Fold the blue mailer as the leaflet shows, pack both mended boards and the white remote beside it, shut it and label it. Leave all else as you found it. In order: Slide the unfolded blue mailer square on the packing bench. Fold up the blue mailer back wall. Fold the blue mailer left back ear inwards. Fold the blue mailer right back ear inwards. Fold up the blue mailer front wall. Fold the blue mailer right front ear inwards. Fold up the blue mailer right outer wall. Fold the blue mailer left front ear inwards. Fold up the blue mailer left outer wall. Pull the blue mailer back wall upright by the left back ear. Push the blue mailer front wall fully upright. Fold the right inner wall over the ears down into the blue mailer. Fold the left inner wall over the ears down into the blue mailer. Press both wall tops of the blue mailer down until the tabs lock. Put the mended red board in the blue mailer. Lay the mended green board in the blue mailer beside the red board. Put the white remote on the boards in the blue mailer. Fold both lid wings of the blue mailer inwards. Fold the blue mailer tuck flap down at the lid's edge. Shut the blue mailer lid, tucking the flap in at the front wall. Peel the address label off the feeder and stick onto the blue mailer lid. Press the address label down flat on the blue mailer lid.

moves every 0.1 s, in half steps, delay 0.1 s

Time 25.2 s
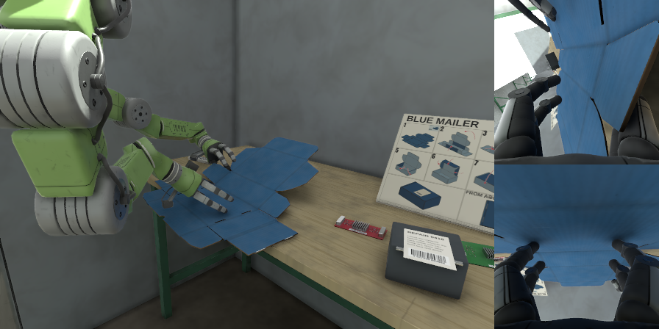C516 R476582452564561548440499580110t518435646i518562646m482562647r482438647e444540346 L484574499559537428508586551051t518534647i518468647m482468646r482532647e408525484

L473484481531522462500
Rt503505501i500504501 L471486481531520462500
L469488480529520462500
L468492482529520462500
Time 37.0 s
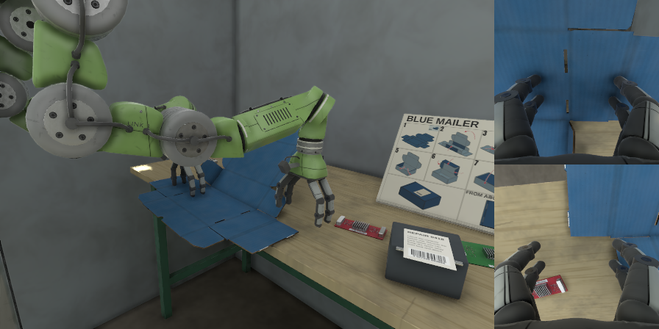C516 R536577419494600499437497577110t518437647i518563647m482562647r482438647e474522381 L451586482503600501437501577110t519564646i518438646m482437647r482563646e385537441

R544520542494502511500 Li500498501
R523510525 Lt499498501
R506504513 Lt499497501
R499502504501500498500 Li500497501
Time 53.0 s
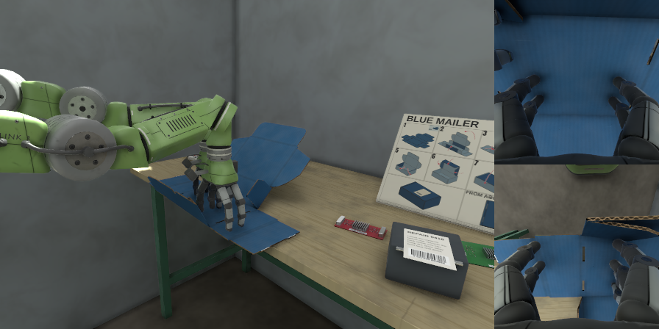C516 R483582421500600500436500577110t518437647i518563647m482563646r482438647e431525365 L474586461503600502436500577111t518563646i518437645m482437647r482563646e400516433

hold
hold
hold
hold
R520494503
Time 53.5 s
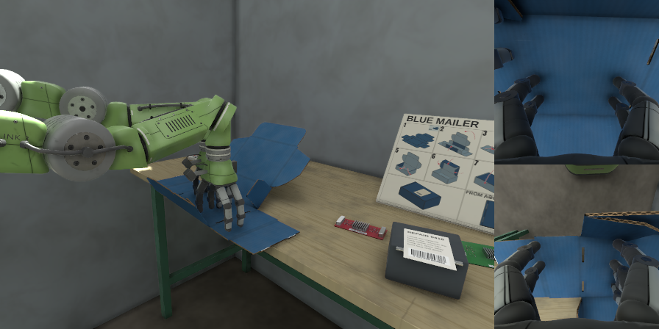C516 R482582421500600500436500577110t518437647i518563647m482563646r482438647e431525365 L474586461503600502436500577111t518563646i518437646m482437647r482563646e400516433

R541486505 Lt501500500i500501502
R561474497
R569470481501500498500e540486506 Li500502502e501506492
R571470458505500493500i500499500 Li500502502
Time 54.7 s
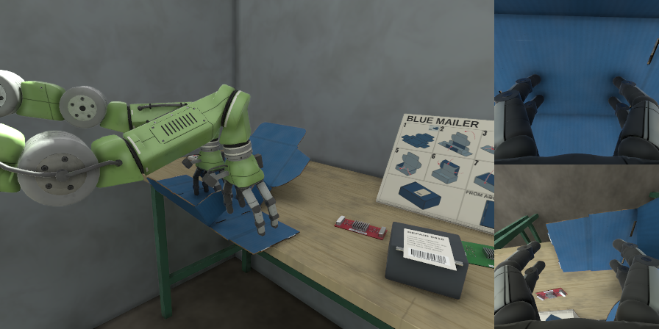C516 R501574403522597512447502585110t518437647i518563647m482563646r482438647e427532352 L474586461503600502436500577110t518563647i518437647m482437647r482563646e400515433

R434538442521542448500
R435546450518540447500
R441554459514534445500 Lt500500499
R455564471511524447500
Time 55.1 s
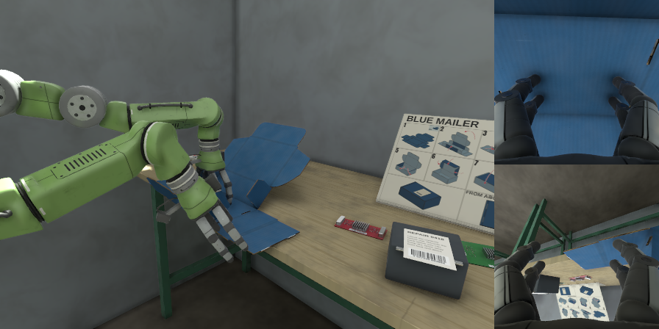C516 R488581391558581514475501597110t518437647i518563647m482563646r482438647e398542330 L474585461503600502436500577110t518563647i518437647m482437647r482563646e401515433

R472572483510514455500
R496570500508506467500
R514556514504500478500
R531532524500496487500
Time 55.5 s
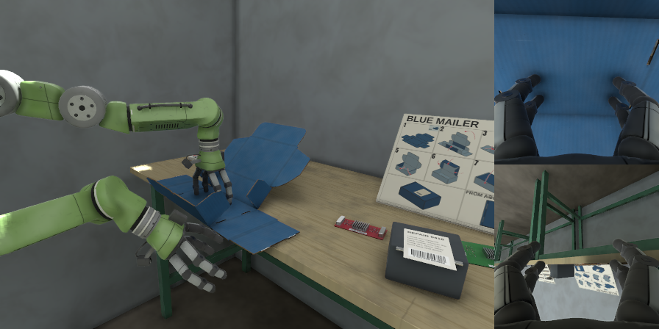C516 R483594387581557510488500599110t518437647i518563647m482563646r482438647e391546317 L474586461503600502436501577110t518563646i518437647m482437647r482563646e400516433

R535512526500494496500 Li500501501
R525486518500494500500
R508464507501494503500
R500448504500494504500
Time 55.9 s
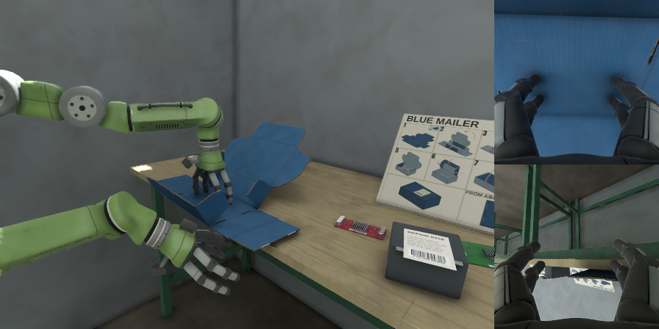C516 R489597392584553513484501599110t518437647i518563647m482563647r482438647e394548321 L474586461503600502436501577110t518563646i518437647m482437647r482563646e400516433

R502442507498490510500
R503442514497480520500
R504442523496470533500 Lt501500501
R509448533490458543500
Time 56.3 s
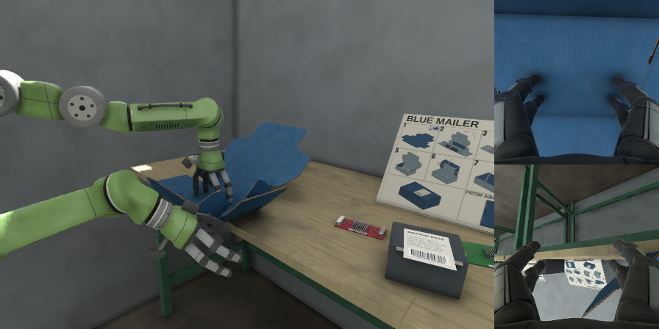C516 R489587393578559519476501597110t518437647i518563647m482561647r482438647e392545321 L474586461503600502436501577110t518563646i518437647m482437647r482563646e400515433

R516456544486452550500m500503499
R520462554478454554500
R518466560472458553500
R510470559469468550500m500503499
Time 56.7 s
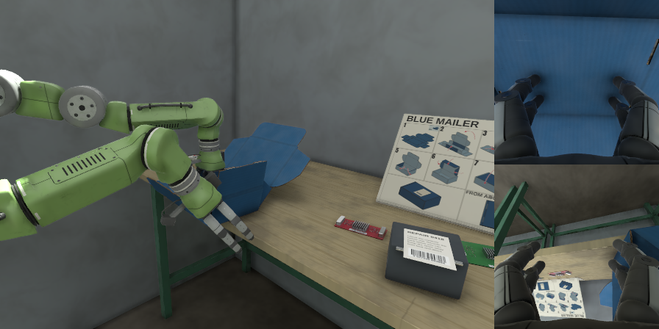C516 R491579401547583530448498585110t518437647i518563647m482562647r482438647e403540334 L474585461503600502436500577110t519563647i518437647m482437647r482563646e400515433

R498476557466480545500
R489482553467490537500m500502500 Lt500499499
R482490542473498526500i500503499m500501500 Lt499499499i500501501
R491496507493500506500i500505499m500502500
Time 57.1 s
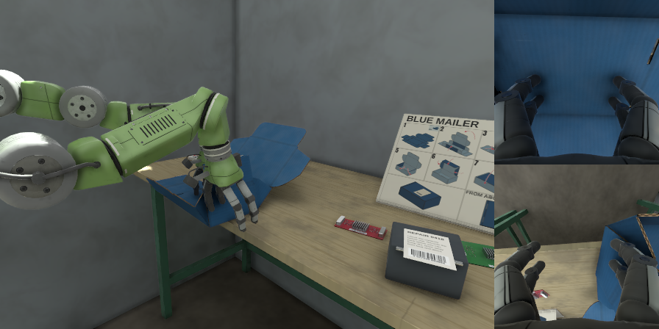C516 R490575412515598514435498576106t518437647i518559648m482561647r482438647e425529353 L474586461503600502436500577110t519563647i518437647m482437647r482563646e400515433

R502502471516504487500i500508498m500505499
R496512441524514470500i500509498m500505499
R483516430522526463500m500502500
R467516428510538467500i500505499m500499500e403546422 Lt500501501e501506492
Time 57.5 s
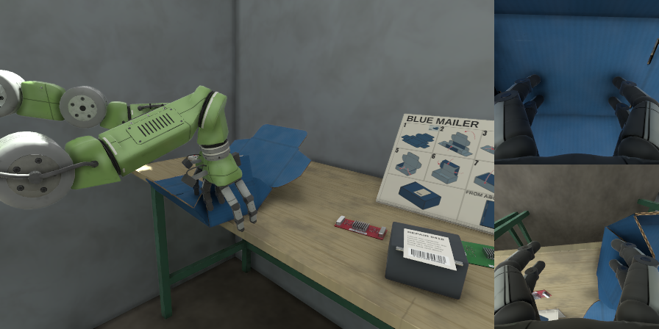C516 R490575409521596518439498579109t518437647i518562647m482563647r482438647e420532348 L474586461503600502436501577110t518562646i518437646m482437647r482563646e400516433

R456512435498546476500i500501500m500499500
R454508447491542484500i500498501
R460502459490530492500i500497501
R475502476492516497500
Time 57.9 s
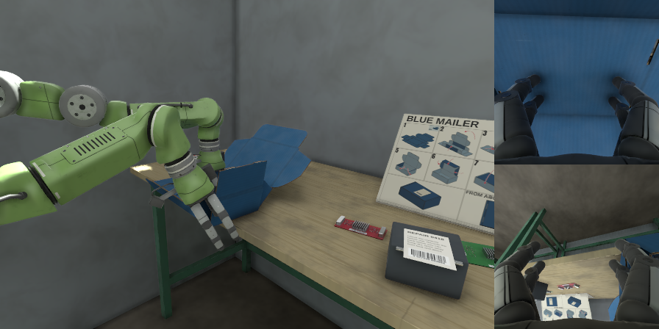C516 R483577395543590511464506593113t518437647i518566646m482563647r482438647e403537335 L474586461503600502436500577110t518562647i518437646m482437647r482563646e401515433

Ri500498500
hold
hold
R495478502501496503500 L486506491t500501499
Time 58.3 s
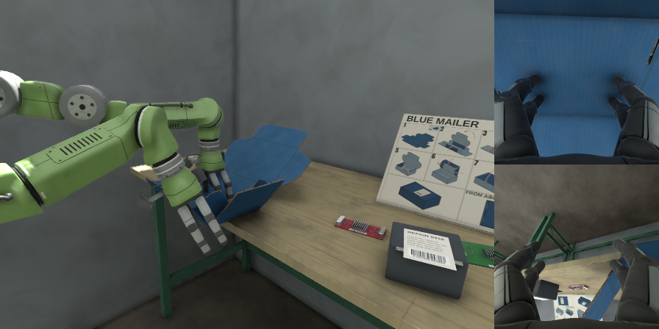C516 R479577392544589505470509595110t518437647i518563647m482563647r482438647e401537333 L474586461503600502436500577110t518563647i518437646m482437647r482563646e401515433

R490456509502490505500 L476488489
R482436519502482511500 L462478494506500502500e465526485
R476430531502476518500e511480510 L447472506503500499500e452530493
R475440555500470523500 L424480527499500497500i500500499
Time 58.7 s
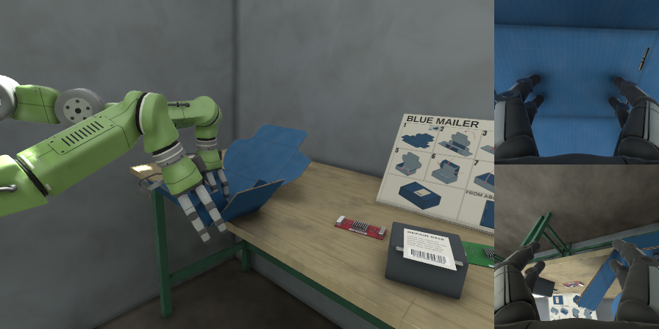C516 R478570394540591509464507593110t518437647i518563647m482563647r482438647e402534334 L470584460501600504436498577110t518563646i518438647m482437647r482563646e396518431

R478460582496468528500 L409490550496500499500i500499499
R485480605491474529500 L406496576498500499500
R490492620487482525500 L408498594
R494500626485486524500 L407500600
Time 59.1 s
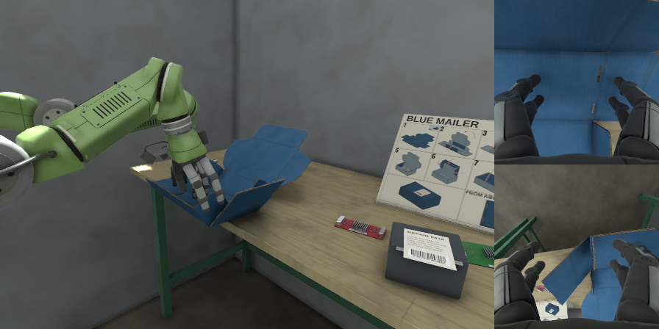C516 R473561409521597513445501583110t518437647i518563647m482563647r482438647e413527347 L453580469503600503436500577110t518563646i518437647m482437647r482563646e383524432

R497502625485488522500 L408500598
R515508621490490515500 L409498596
R534516615494492511500 L410496593503500499500
R547530596 L418496576
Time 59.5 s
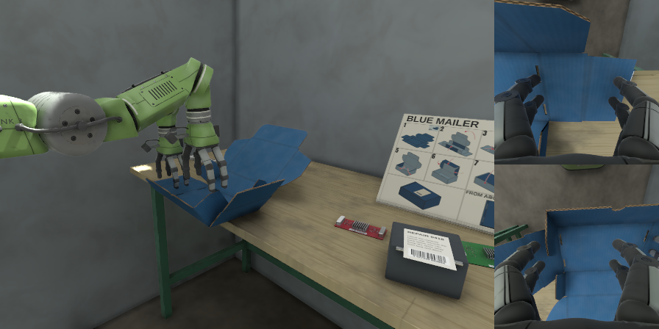C516 R473562435505600503437501578110t518437647i518563647m482563647r482438647e428515371 L434581490503600502436501577111t518564646i518437647m482437647r482563646e373526439

R549544576 L430500551
R536566545 L436498511506500500500
R520578520 L436496472511500498500e445536452
R508576503e503526503 L426496441514498497500e430546423
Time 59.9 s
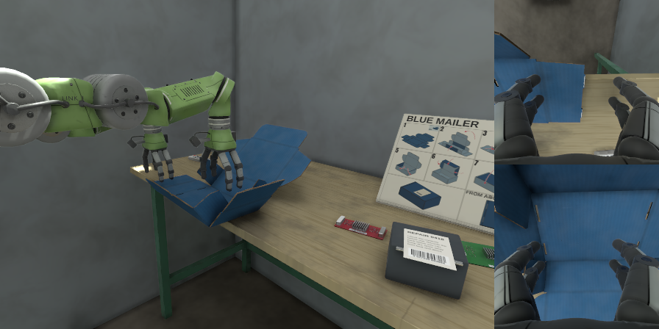C516 R482570452501600500436501577110t518437647i518563647m482563647r482438647e438509387 L419580502505600504436500577111t518564646i518437647m482437647r482563646e366528440

R501564496 L416496426515498495500
R500544496 L430496429513500494500
R498532493 L453504438509500493500
R500522496 L486508446505500491500
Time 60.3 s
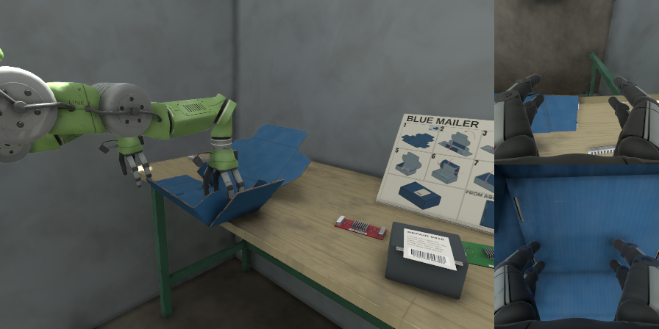C516 R482583453502600501436500577110t518437647i518563647m482563647r482438647e439513388 L404579489509598515435495576111t518564646i518437647m482437647r482563646e350536422

R500520496 L510512455504500489500
R497520497 L516508470
R496526494e497520497 Le496500494
hold
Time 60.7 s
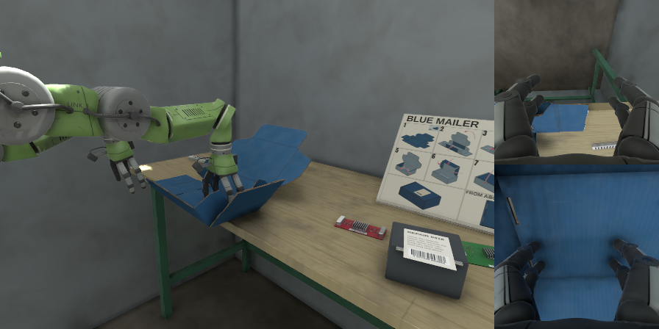C516 R482586453503600502436500577110t518437646i518563646m482563647r482438647e438514388 L403581480516597518435496576111t518564646i518437647m482437647r482563646e343539414

hold
Ri500501501
R496526492t500502501 L502500501501500498500
hold
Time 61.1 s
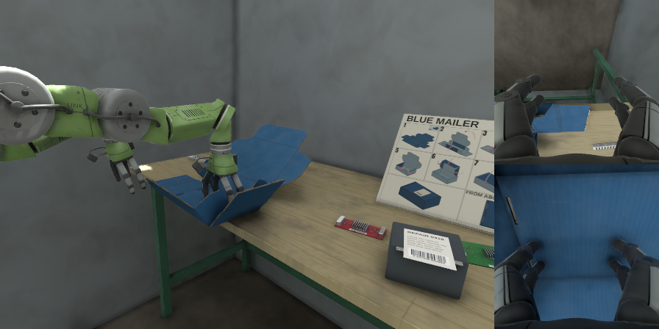C516 R482586453502600502436500577111t518436646i518563646m482563647r482437647e439515388 L403581480516597518435496576111t518564646i518437647m482437647r482563646e343538414

hold
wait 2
L503500499
hold
L503500499
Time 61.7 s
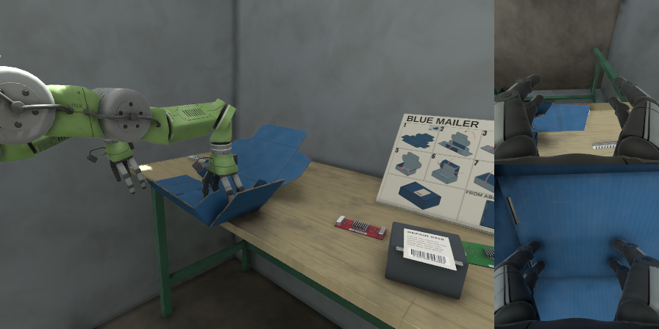C516 R482586453502600502436500577110t518437647i518563646m482563647r482437647e439515388 L404581480516597518435497576111t518564646i518437647m482437647r482563646e343539413

hold
Rt500502501i500501501
L502500501
L506500500498502499500
L518496503492502497500
L530490511489502496500
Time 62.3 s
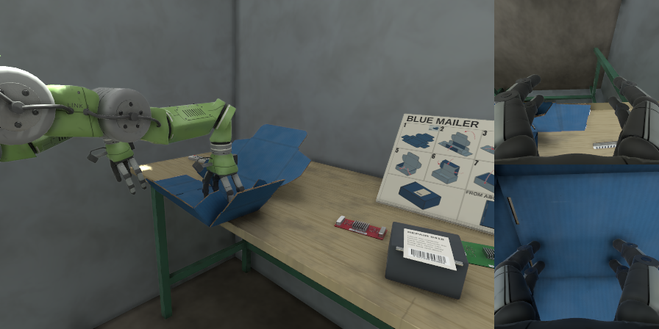C516 R483586453502600502436500576110t518437647i518563647m482563647r482437647e439515388 L404581480517597518435497576111t518564646i518437647m482437647r482563646e343539414

L540482523488502498500
L546474530489502500500
L551472530488502504500
L554472526488500508500
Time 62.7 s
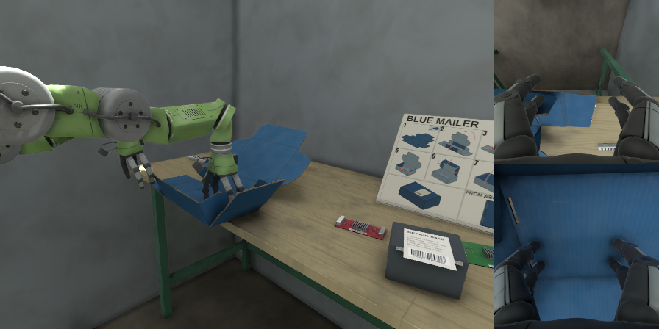C516 R483586453502600502436500576110t518437647i518563647m482563647r482437647e439515388 L412578484518598510437504577111t518564646i518437647m482438647r482563646e350535422

Rt500502500 L558474522490500511500
L562480512489500513500
L564486505491500514500
L566492495494498515500m500498499
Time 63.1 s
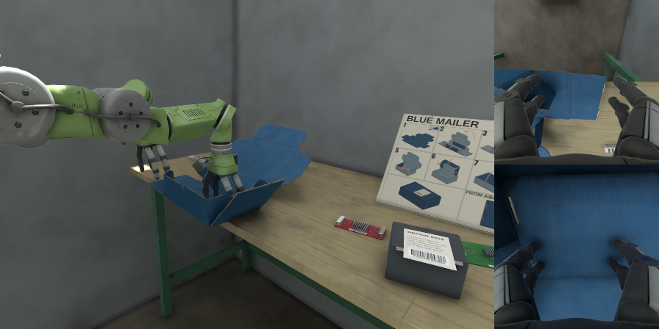C516 R483586453502600502436499576110t519437646i518563647m482563647r482437647e439515388 L423573488511599501437506577111t518564646i518437647m482438647r482563646e363527434

L562500482498498512500
Rt500502501 L555508473501500509500
L548516462502500505500m500498500
L538524454503500503500
